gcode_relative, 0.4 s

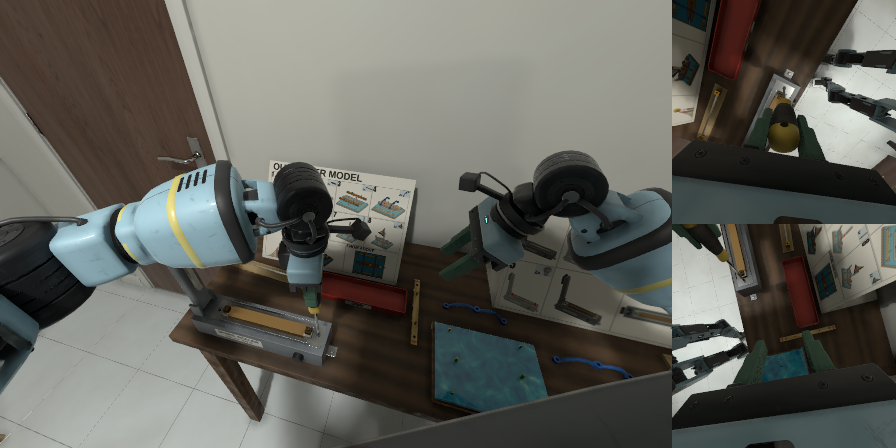R 390 -275 271, 22 41 -89, 89 -46 0, 50. L 401 -26 229, -1 -1 -100, -98 21 1, 33. Base. Head -10 41. Camera 107 -15 642, 74 -14 -66, -18 -98 0

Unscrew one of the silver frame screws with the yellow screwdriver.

T2 G91 G1 X-2.8 Y-0.3 Z1.0 A0.4 B-0.4 C48.1 S0.0
